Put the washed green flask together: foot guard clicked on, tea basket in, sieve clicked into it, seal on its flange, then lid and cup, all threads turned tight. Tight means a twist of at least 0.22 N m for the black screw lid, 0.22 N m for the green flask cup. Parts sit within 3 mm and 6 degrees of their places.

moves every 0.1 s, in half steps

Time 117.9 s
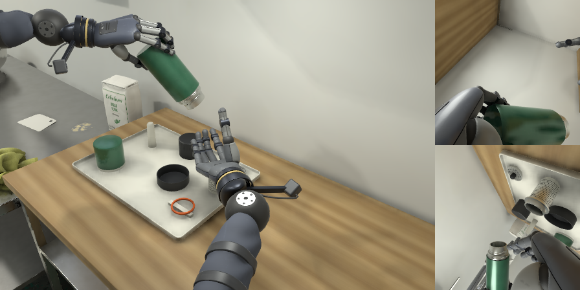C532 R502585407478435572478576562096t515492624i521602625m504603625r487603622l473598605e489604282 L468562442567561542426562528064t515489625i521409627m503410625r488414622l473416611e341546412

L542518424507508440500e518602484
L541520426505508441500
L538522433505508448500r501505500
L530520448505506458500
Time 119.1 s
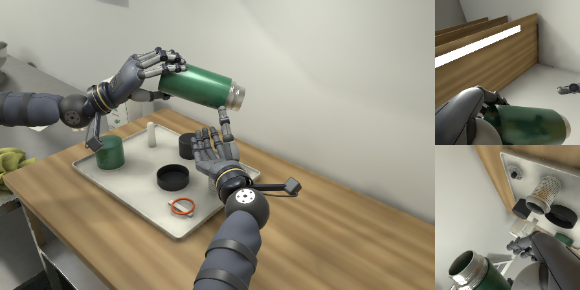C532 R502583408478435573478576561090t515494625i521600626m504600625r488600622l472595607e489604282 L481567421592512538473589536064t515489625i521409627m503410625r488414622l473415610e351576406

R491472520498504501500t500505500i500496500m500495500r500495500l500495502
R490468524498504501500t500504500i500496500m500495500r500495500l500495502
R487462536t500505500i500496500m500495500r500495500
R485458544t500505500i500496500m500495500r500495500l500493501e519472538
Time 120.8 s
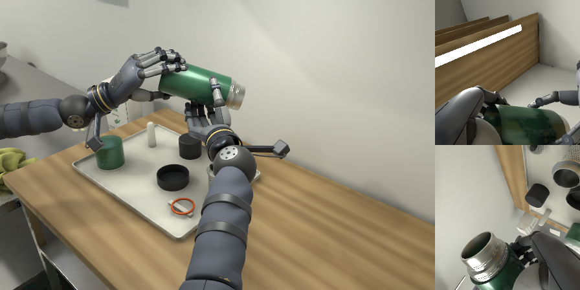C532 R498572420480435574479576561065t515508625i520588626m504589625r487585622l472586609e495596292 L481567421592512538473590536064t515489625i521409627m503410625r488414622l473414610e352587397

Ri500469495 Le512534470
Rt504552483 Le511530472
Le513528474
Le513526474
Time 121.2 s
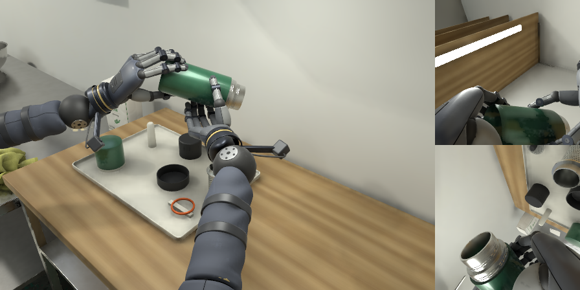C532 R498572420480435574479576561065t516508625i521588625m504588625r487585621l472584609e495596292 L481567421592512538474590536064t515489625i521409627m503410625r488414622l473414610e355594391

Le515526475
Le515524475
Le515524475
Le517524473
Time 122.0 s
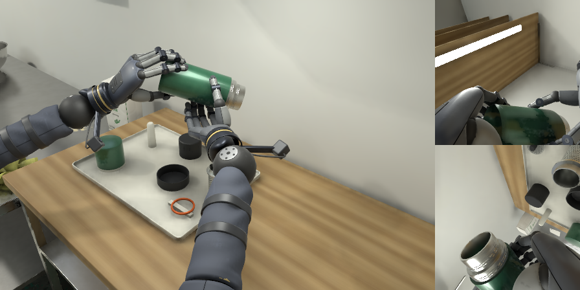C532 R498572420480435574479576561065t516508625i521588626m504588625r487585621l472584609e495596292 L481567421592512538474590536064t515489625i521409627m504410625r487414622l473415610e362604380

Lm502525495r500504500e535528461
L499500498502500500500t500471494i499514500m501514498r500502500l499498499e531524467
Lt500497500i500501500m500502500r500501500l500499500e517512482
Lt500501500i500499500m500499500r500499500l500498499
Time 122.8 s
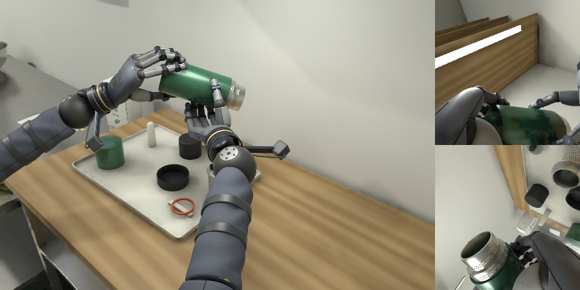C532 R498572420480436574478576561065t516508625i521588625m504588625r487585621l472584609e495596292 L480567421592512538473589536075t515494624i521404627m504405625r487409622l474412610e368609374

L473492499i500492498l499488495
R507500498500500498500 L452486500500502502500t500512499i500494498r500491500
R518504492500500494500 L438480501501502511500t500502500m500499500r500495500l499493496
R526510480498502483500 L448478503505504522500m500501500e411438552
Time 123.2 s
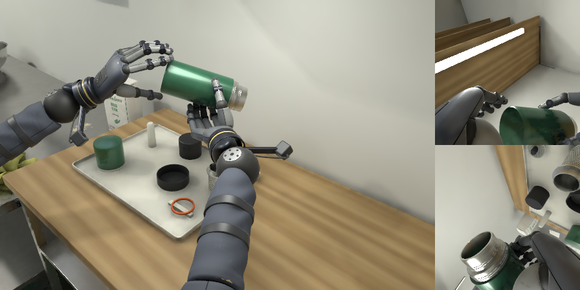C532 R500573419479436574480577561065t516508625i521588625m504588625r487585622l472584609e495596291 L472564421592515537471588537096t515512623i521397625m504394625r487396622l473403606e358605375

R518512461497504464500 L480478505507508537500e415398600
R503514449494504451500 L515482508507512547500e435358636
R489514448493504445500 L540490506508512551500i500498499l499496498e465328648
R478514455493504447500 L547496504507510547500e496324629
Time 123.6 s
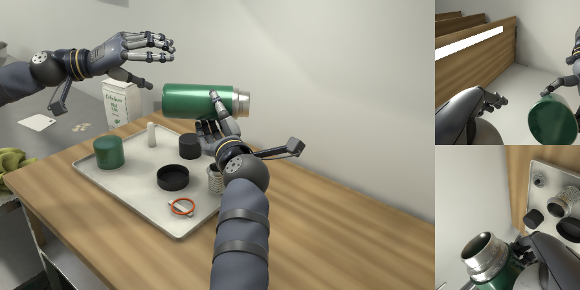C532 R501576411464447577504581558065t515508625i521588625m504588625r487585622l472584609e504595280 L471562423587537533451576543096t515511623i521398625m504395625r487395622l473401605e345577401

R473512468494504457500 L538500504507508539500e516354593
R472510479497504464500 L529502507506506533500e526404558
R471510484496502466500 L525502506505506528500i500496499e538458537
R462510486494502459500 L533504506506506534500e561506530
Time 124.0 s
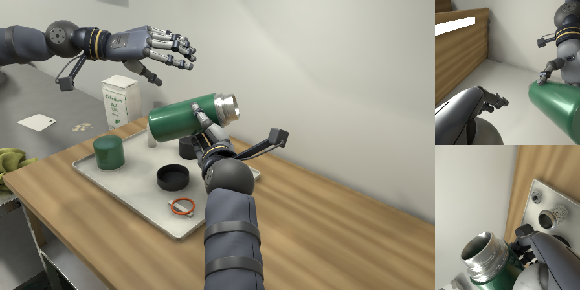C532 R494580405451466580534577554065t515508625i521588625m504588625r487585622l472584609e505596275 L479563424574560531434555551096t515511623i521400626m504395625r487395622l472397603e350555416

R452516486492504449500 L546508505505508545500e597536531
R447518491494506443500 L554508506508510551500e621530535
R445518498494506441500 L555508504508512551500
R446520509492506440500e465514524 L549512502508510550500
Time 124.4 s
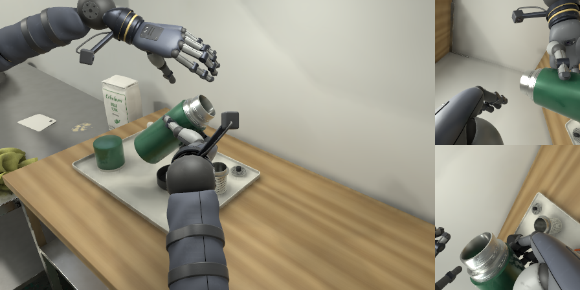C532 R483585403446492584564560548065t515508624i521588625m504588625r487585622l472584609e498601276 L489566425551581530423527558096t515511623i521396625m504395625r487395622l472397603e374560422

R449524520492506440500 L541514502507510545500
R459526531492504440500 L529514501507508537500
R471530540492504440500 L518514501506506526500
R487526544494504443500 L508510500502502515500
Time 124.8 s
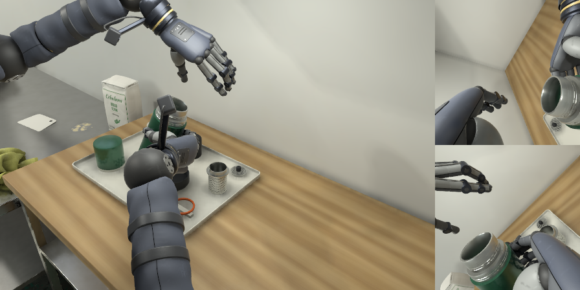C532 R475592409452520585586529542065t515508624i521588625m504588625r487585622l472584609e492601284 L495570426529590532423502563096t515511623i521396625m504395625r487395622l472397603e393557424

R499522543494506449500e491484543
R508516535494504459500e507476537
R508510525495502470500e519474530
R507506514499502481500e518480517 L500500498
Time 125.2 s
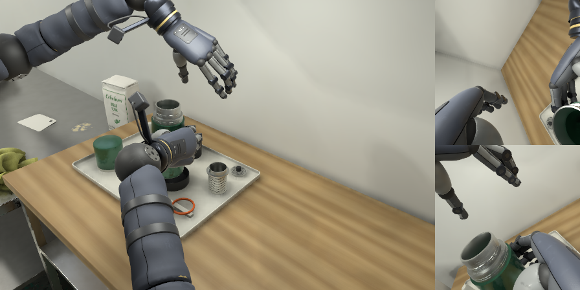C532 R476596417463538585592502539065t515508624i521588625m504588625r487585622l472584609e492597292 L495570426526591532423500563096t515511623i521396625m504395625r487395622l472397603e394557424

hold
hold
hold
R500498498
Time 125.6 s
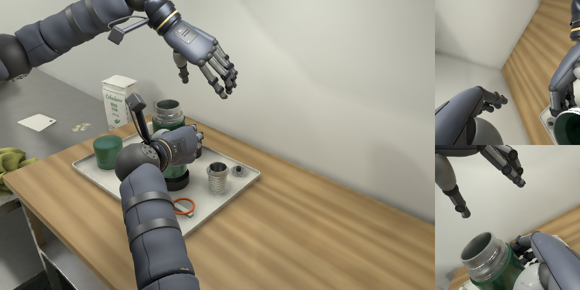C532 R476597418465539585592499538065t515508624i521588625m504588625r487585622l472584609e493596293 L495570426526591532423500563096t515511623i521396625m504395625r487395622l472397603e394557424

hold
R502498499
hold
hold
R500508500498500500500
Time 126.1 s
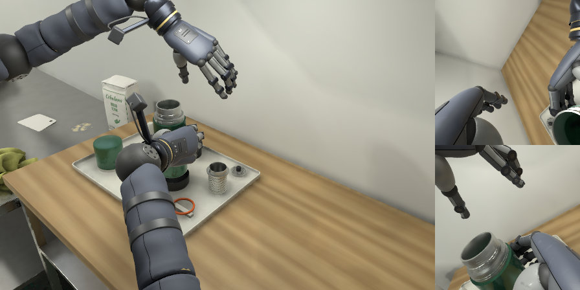C532 R477597418465539585592499538065t515508624i521588625m504588625r487585622l472584609e494596292 L495570426526591532423500563096t515511623i521396625m504395625r487395622l472397603e394557424

R502520500
R500528500
R500526500
R500522500
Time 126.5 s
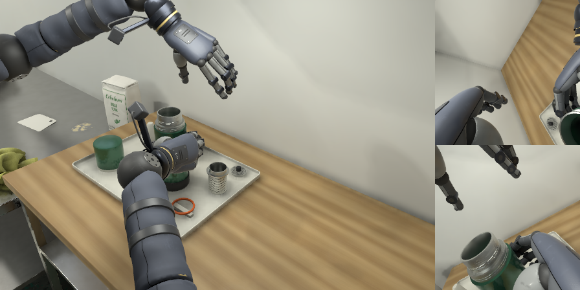C532 R477602418465540585592499538065t515508624i521588625m504588625r487585622l472584609e492597292 L495570426526591532423500563096t515511623i521396625m504395625r487395622l472397603e394557424

R500520500
R498522500e502500499
R499524498e508496500
R500532498e507498498
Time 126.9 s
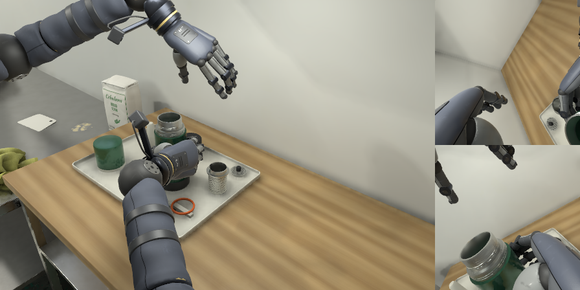C532 R477605418465539585592499538065t516508625i522588625m505588625r488585622l472584609e492597291 L495570425527591532423500563096t515511623i521396625m504395625r487395622l472397603e394557424

R500540498e502500499
R500544498t503553483i498470496m499482497r500493499
R500546500
R500544500
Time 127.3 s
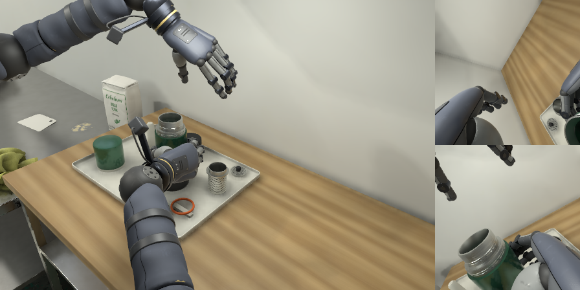C532 R477607418465537586592497539064t522509625i523589625m506588625r489585621l472584609e493597291 L495570425527591532423500563096t515511623i521396625m504395625r487395622l472397603e394557424

R502540500
R502528500
R502514500
R502504500
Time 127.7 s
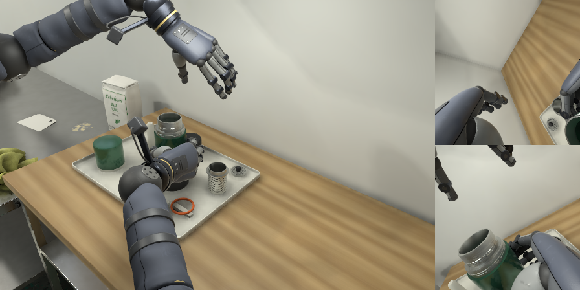C532 R477606418465538586592497539064t521509625i523589625m505588625r488584621l472584609e493597291 L495570425527591532423500563096t515511623i521396625m504395625r487395622l472397603e394557424

R502496500
R502496499
R500498498497500503500
R500500498
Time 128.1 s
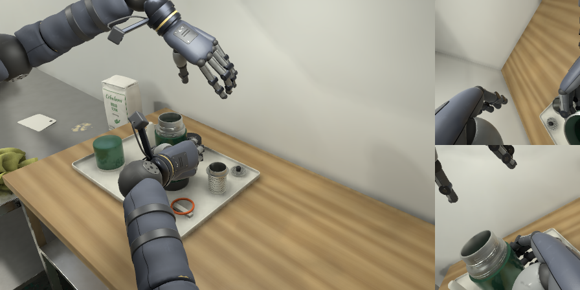C532 R477606418465540585592499539065t518509625i522589625m504589625r487585621l472584609e493597292 L495570426526591532423500563096t515511623i521396625m504395625r487395622l472397603e394557424

Rt504552483
hold
hold
hold
R500502500
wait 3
Li499500500m500507500r501502500
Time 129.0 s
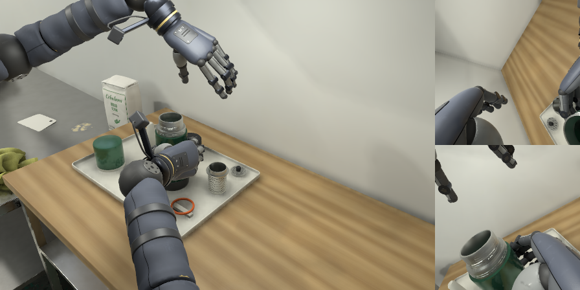C532 R477606418465540585592499539065t519509625i522589625m504589625r487585621l472584609e493596292 L495570425527591532423500563096t515511623i521396625m504395625r487395622l472397603e394557424

Li497499500m500530494r500521500l501508504
Lt500501500i496499499m501552474r501552485l503536505
Li495498499m502551459r502559460l507560485
Rt504552483r500493500 Lm503530457r502542448l506553460
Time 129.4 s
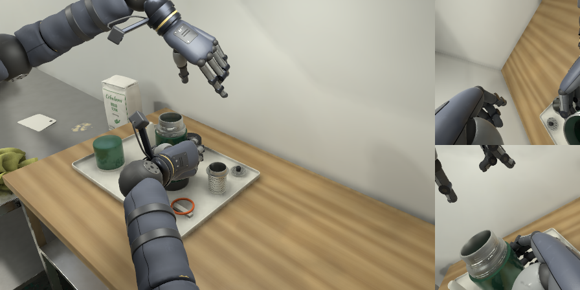C532 R477606418465540585592499539065t519509625i522589625m504589625r487585621l472584609e493596292 L495570425527591532423500563075t515512623i517398625m504446602r488445607l474434608e394557424

Lr502515460l505527455
Ll501505473
Lm500501496l500500491
R498498500 Lt500492501i500504501r500500498l500499494
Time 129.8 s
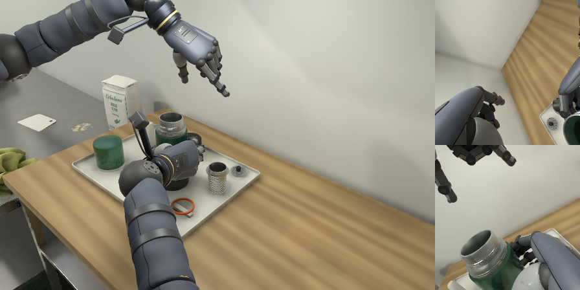C532 R477606418465540585592499539065t519509625i522589625m504589625r487585622l472584609e493596292 L495570425527591532423500563072t515512623i515394624m506456576r490460568l479461564e394557424

R500478498e514490503 Lt500484501i500511502m500500499
R501454494e521482505 Lt500485501i500512501
R508424485500504502500e528480503 Lt500493500i500509499
R516412471500508500500e530482497 Lt500496500i500504498
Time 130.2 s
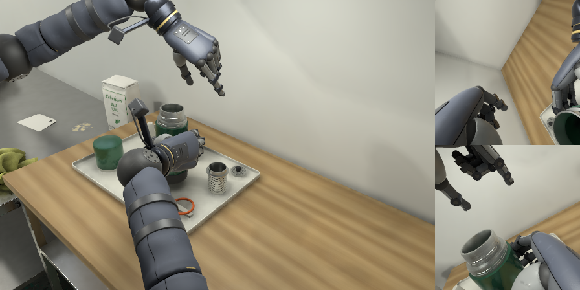C532 R478597417466540585593500537064t521509625i521589625m503588625r486584622l472584609e497594292 L495570426526591532423500563049t515497624i515409626m506456574r490460566l479460559e394557424

R528418447500514498500e530490481 Lt500493500i500499500
R541436428500520498500e528500462 L500502498t501480499i501513501m500500497r500499498l500500498
R551464414502522499500e524512444 L504518491t500495500i500508500m500500499r500500499l500501500
R555488407502522499500e520518429 L508536484t500490500i501516499m500500498r500500498l500500498
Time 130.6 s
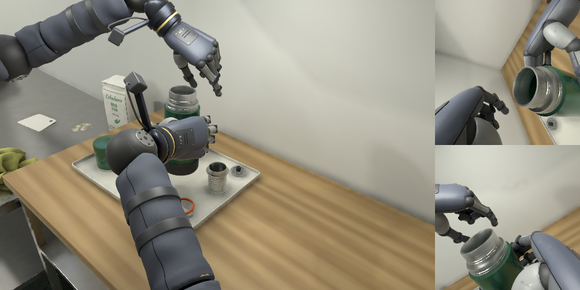C532 R486584403478540589597499525064t521509625i521589625m503588625r486583622l472584609e503593285 L496572425527591532423500563031t516483624i516418626m506456573r490460565l478461558e394558424

R555512407500522498500e514522419 L514554477t499511500i499494499m500500502r500500501l501500501
R554526408500522498500e507522415 L516568471
R553542412502522499500e500524411 L517580467
R550550416502520499500e496520410 L519582468l500500501
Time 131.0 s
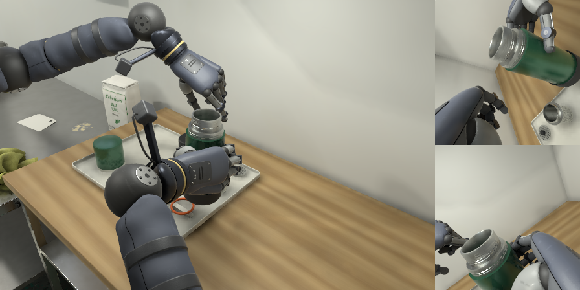C532 R498589383493540591600497509064t521509625i521589625m503588625r486583622l472584609e505598267 L499586419526591532423500563043t515493624i515413625m506456574r490460566l479461559e394564422

R543558426500514498500e495514414 L518576469
R536558441500508500500e496506425 L515568473
R522552460500504500500t500552483r501493499e495502445 L512552478
R512542478e494502466 L508538485
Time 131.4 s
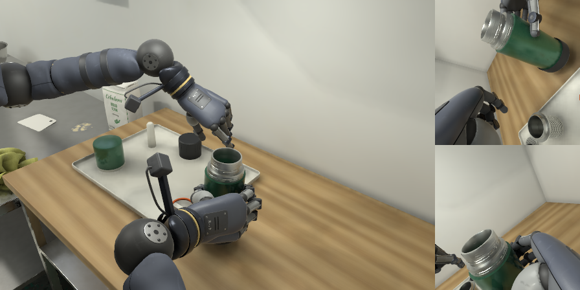C532 R506601371500540592600497502064t521509625i521589625m503588625r486583622l472584609e504600251 L502600413526591532423500563045t515494624i515413625m506456574r490460566l479461560e395570419

R504532491e494504482 L504518493
R500524498
R500518500 L500500498
R498514500
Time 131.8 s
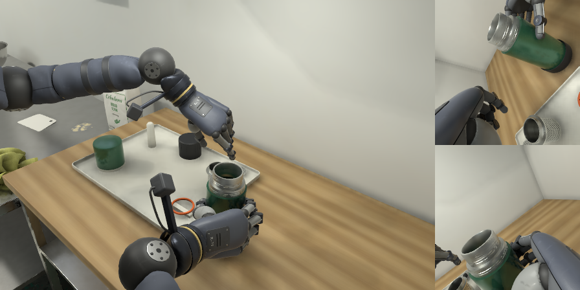C532 R506607370500540592600497502064t521509625i521589625m503588625r486583621l472584609e502601249 L503603412526591532423500563045t515494624i515413625m506456574r490460566l479461560e396571418

R500514498
R500516500
R502516500
hold
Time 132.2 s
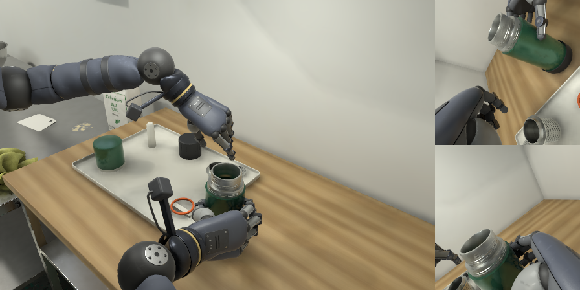C532 R506607369500539592600495502064t522509625i522589625m504588625r487583621l472584609e502601249 L503603412527591532423500563045t515494624i515413625m506456574r490460566l479461560e396572418

Rt498553483i499470496m501483497 L501500502
hold
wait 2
L503502503
hold
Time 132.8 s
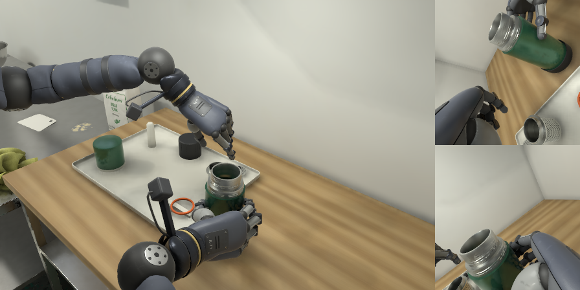C532 R506607369500539592600496502064t522509625i522589625m504588625r487583621l472584609e502601249 L503603413527591532423500563045t515494624i515413625m506456574r490460566l479461560e396571418

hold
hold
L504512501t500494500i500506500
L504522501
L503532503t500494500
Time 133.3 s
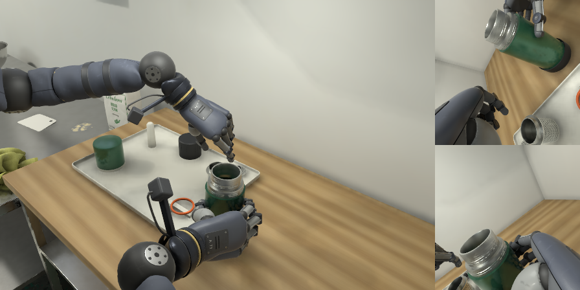C532 R506607369500539592600495502064t522509625i522589625m504588625r487583621l472584609e502601249 L503605413527591532423500563037t515490624i515418625m506456574r490460566l479461560e396572418

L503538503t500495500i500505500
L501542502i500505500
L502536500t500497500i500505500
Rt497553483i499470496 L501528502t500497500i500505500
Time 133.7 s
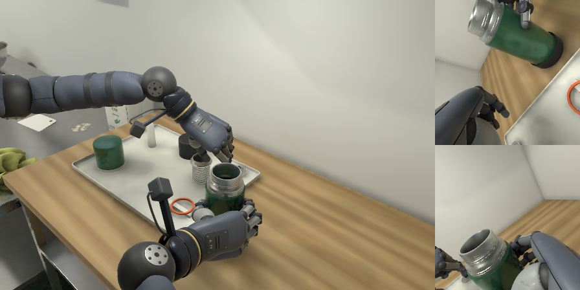C532 R506607369500539592600495502064t522509625i522589625m504588625r487583621l472584609e502601249 L503612413527591532423500563031t515486624i515422625m506456574r490460566l479461560e395575416

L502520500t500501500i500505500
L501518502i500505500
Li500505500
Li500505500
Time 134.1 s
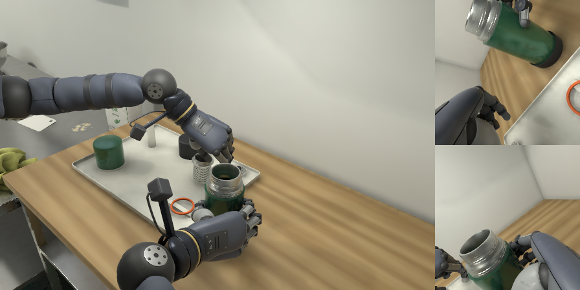C532 R506607369500539592600496502064t521509625i523588625m505588625r487583621l472584609e502601249 L503613412527591533423500563026t511484623i515429625m506456574r490460566l479461560e396576416

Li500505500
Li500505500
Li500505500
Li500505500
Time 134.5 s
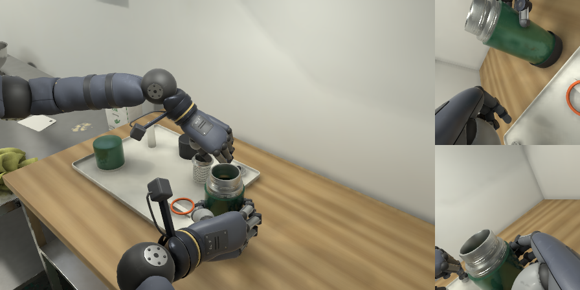C532 R506607369500539592600496502064t521509625i523588625m505588625r487584621l472584609e502601249 L503613412527591533423500563024t511484623i515434625m506456574r490460566l479461560e396576416

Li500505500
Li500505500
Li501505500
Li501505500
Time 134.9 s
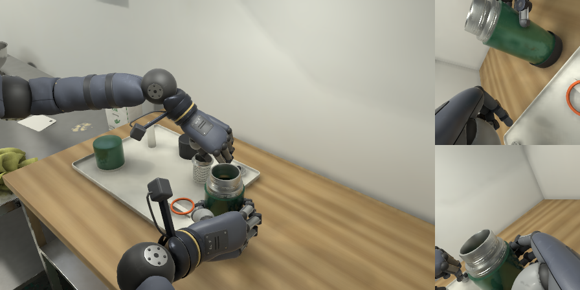C532 R506607369500539592600496502064t521509625i523588625m505588625r487584621l472584609e502601249 L503613412527591533423500563021t511484623i516440626m506456574r490460566l479461560e396576416

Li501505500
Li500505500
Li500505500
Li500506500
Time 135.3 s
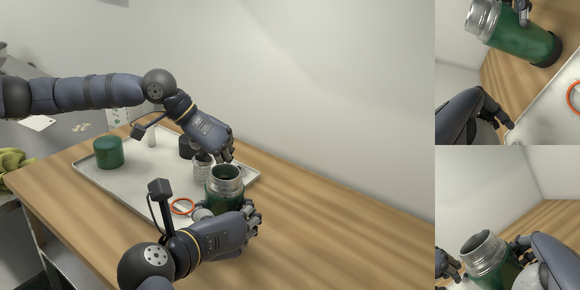C532 R506607369500539592600496502064t521509625i523588625m505588625r487584621l472584609e502601249 L503613412527591533423500563018t511484623i516446626m506456574r490460566l479461560e396576416

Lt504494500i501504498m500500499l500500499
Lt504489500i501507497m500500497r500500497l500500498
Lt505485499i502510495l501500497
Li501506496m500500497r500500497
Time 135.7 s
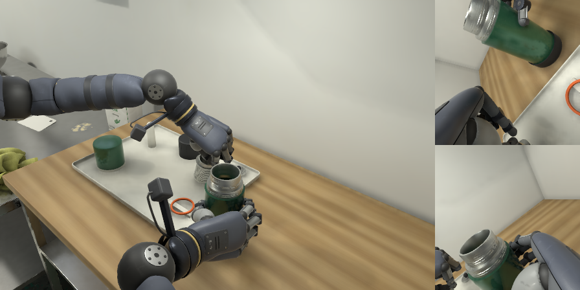C532 R506607369500539592600496502064t521509625i523588625m505588625r487584621l472584609e502601249 L503614413526591533423500563000t513470622i518459622m506456572r490460564l479461557e396576416

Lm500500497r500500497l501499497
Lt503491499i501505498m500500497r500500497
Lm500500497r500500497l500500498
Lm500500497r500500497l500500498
